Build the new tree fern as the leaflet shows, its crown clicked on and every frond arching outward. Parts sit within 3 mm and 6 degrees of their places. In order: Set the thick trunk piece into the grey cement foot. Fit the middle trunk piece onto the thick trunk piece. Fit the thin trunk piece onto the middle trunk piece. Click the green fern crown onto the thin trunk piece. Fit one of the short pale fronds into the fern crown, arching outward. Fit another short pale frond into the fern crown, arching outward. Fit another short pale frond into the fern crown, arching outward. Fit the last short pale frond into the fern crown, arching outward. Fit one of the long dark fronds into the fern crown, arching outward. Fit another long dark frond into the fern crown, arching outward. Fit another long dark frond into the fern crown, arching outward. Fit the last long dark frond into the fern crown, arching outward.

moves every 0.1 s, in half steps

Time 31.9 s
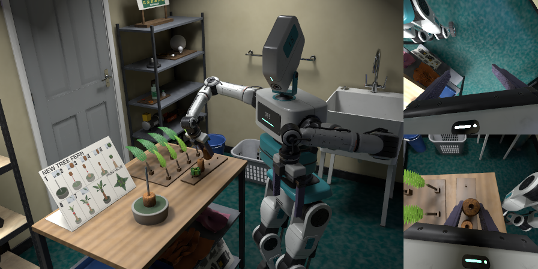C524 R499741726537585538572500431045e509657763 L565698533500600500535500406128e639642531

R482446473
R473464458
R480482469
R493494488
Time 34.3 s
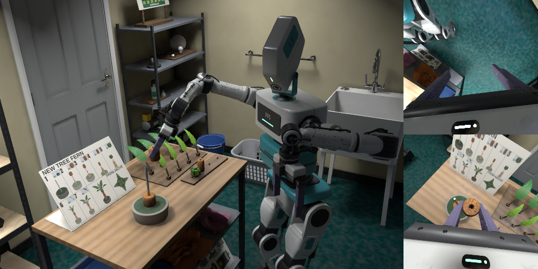C524 R434695633447585502502499600045e496636702 L565698533500600500535500406128e639642531

R452490425498444502500
R471500456498468502500
R486506481498484500500
R496506496
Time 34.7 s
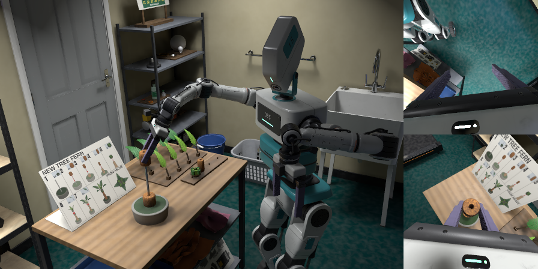C524 R427694621449585486472499596045e495640698 L565698533500600500535500406128e639642531

R498504502498500500500
hold
R500500500
hold
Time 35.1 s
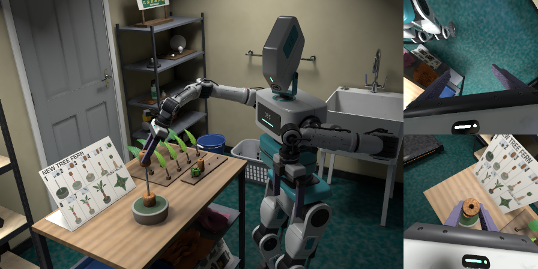C524 R427694621449585485472500596045e495641699 L565698533500600500535500406128e639642531

Re502494498
R500506500
R498512500
R498518500
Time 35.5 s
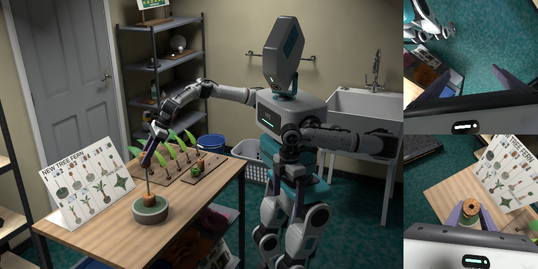C524 R427696621449585485472500596045e495641698 L565698533500600500535500406128e639642531

R498520500
R500526500
R502536500
R500560500
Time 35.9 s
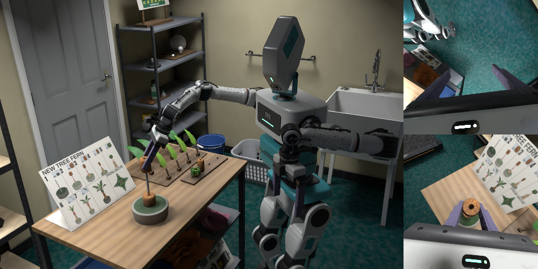C524 R427703621449585485472500596045e494644699 L565698533500600500535500406128e639642531

R498576498e494528500
R500584500
R500582498
R500586500
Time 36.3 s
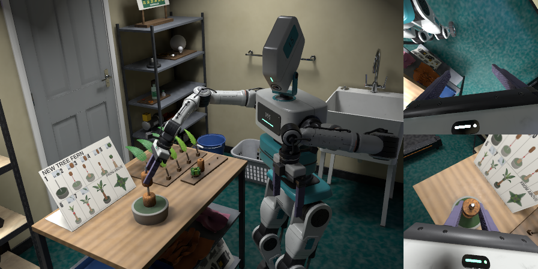C524 R427722621449585486472500596045e492651699 L565698533500600500535500406128e639642531

R500580500
R500560500
R500536500
R500514498
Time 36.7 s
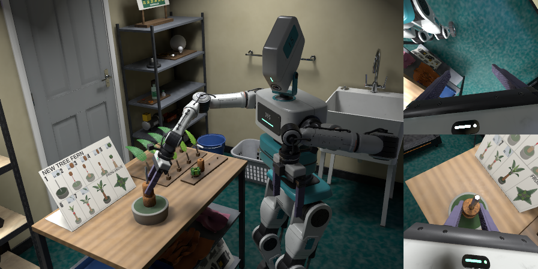C524 R427733621449585485472500596045e492658698 L565698533500600500535500406128e639642531

R500504500
hold
hold
R500500500500500500517
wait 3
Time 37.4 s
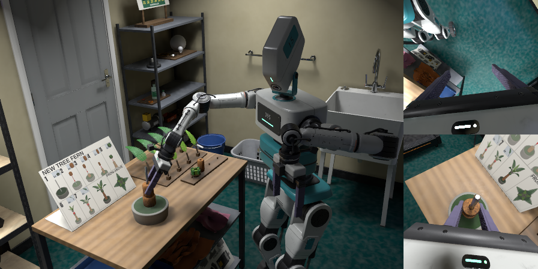C524 R427733621449585485472500596045e492658698 L565698533500600500535500406128e639642531

hold
hold
hold
hold
R520466504e501466514
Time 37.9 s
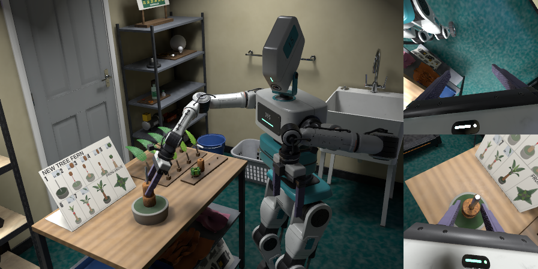C524 R427733622449585485472500596062e492659698 L565698533500600500535500406128e639642531

R541434511e500446530
R539434513
R529452512500502498500
R522472520498510494500
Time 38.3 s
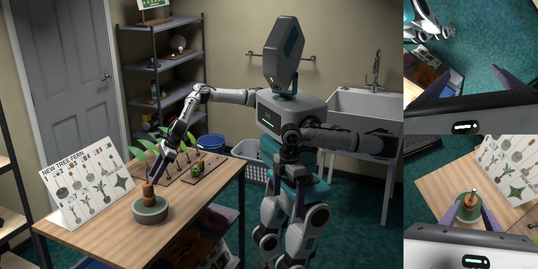C524 R435720624449585485473501596062e492649704 L565698533500600500535500406128e639642531

R525486534495522488492
R539498569492542481500
R558508600492562475500e502486554
R565514613492572473500e505484560
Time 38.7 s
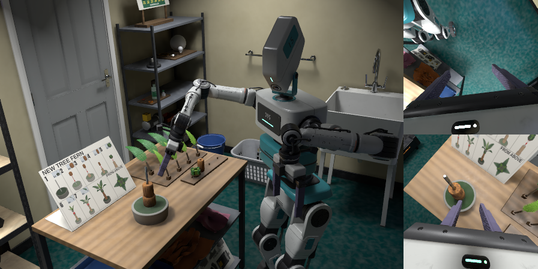C524 R445720641459591497510508599054e492646713 L565698533500600500535500406128e639642531

R567518617496576474500
R569520619500578478500
R569522619503578482500
R569524619507580485500
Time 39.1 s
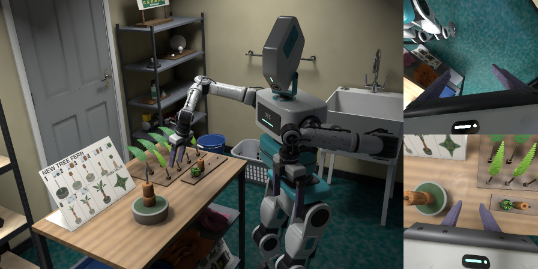C524 R459724667477596515564504576054e493646727 L565698533500600500535500406128e639642531

R571526619511580487500e512504553
R571526619513580491500e514504549
R569528619518580497500e516508553
R569530619522578500500e516512549
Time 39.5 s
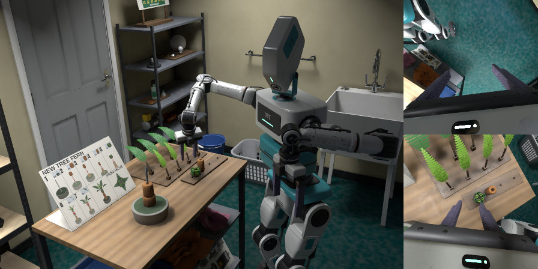C524 R475730693495594533596496526054e497647739 L565698533500600500535500406128e639642531

R569532617524576502500e518514549
R562536608524568504500
R553538590525558506500
R534528556516536505500
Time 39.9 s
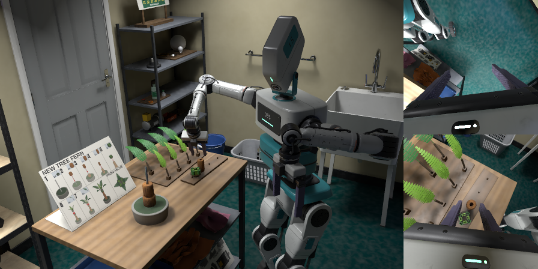C524 R487738715511587547598500478054e500651749 L565698533500600500535500406128e639642531

R514514521
R502504504502502500500
hold
hold
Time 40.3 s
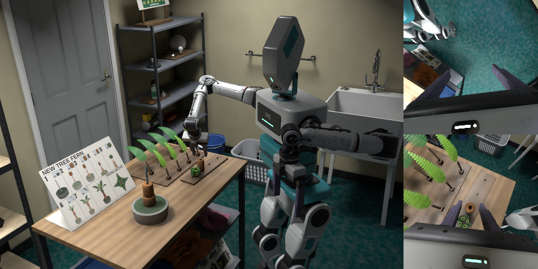C524 R488738716511587548597501476054e501652750 L565698533500600500535500406128e639642531

hold
R502534504
R503568508500500498500
R500572506
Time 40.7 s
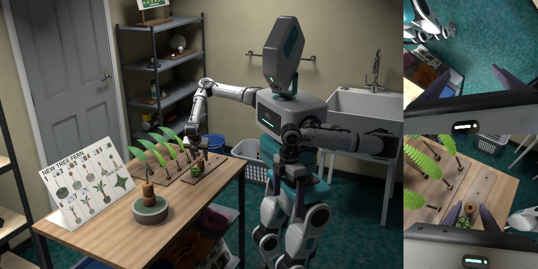C524 R488748717513586549597499476054e500656749 L565698533500600500535500406128e639642531

R500562504e491522487
R500544502
R500526500500500502473
R500514500
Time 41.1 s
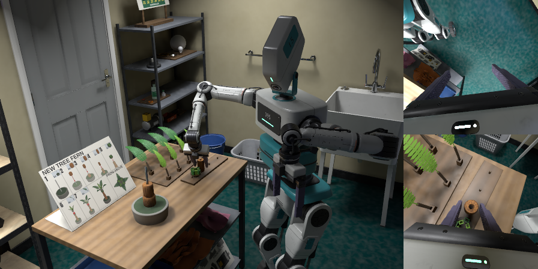C524 R488756717512586549597500476054e498660747 L565698533500600500535500406128e639642531

hold
hold
R500500500
hold
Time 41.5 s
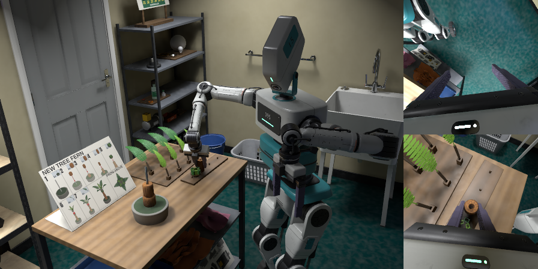C524 R488757717512586549597500476037e498660747 L565698533500600500535500406128e639642531

hold
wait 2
R500480500
R500456500
R500436498
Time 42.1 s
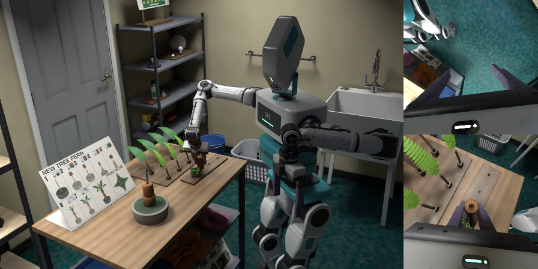C524 R488750717512587549597500476037e499658748 L565698533500600500535500406128e639642531

R497428492
R484440473e495468482
R473460458
R479480467
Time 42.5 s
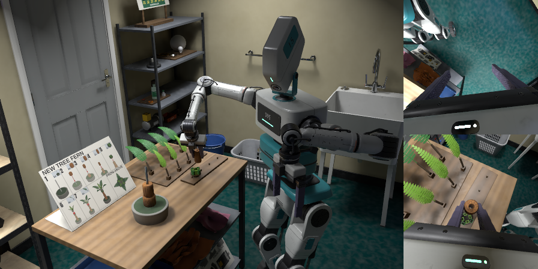C524 R484739711512586549597500476037e498652745 L565698533500600500535500406128e639642531

R493494488
hold
hold
B501500501
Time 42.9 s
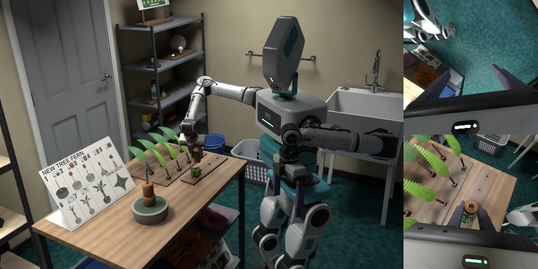C524 R484739711512586549597500476037e498652744 L565698533500600500535500406128e639642531

B505500509
B514500525
R498500496 L500500498 B524501543
B531502555
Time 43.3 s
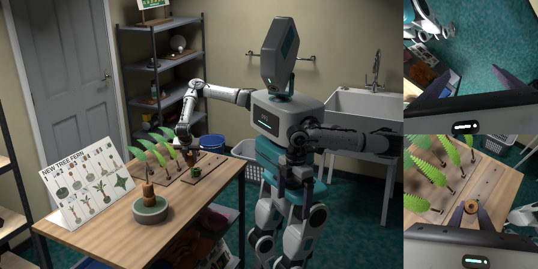C524 R473738696507587549599500485037e486652734 L570697528500600500543500410128e643642532

B535502562
R500500498500498500500 L502502500 B535502563
B533502559
R500500500 B527501549
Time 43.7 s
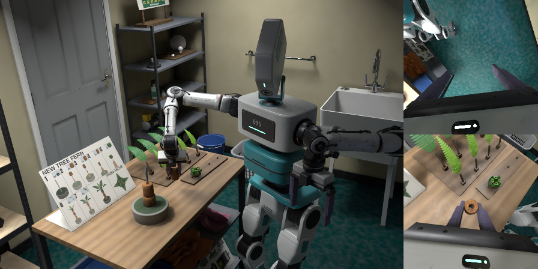C524 R455739665498586550600500505037e461652704 L582698518500600500559500419128e653642536

B519501534
R500500504 L500498502 B509500517
hold
R502500506
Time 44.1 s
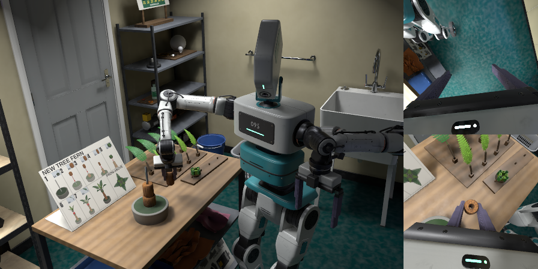C524 R451739657495586550600500509037e453652693 L585698516500600500563500422128e656642538

hold
hold
hold
hold
hold
